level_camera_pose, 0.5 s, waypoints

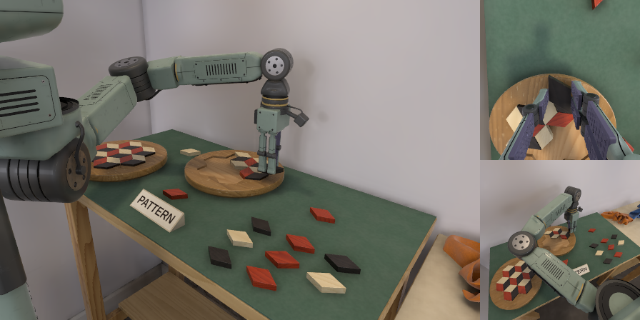R 89 337 797, 0 100 0, -51 0 -86, 33. Base. Camera 1270, 1 38 92, 100 -3 0
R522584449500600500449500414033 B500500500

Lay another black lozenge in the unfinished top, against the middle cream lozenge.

R501585460500600500478500402025
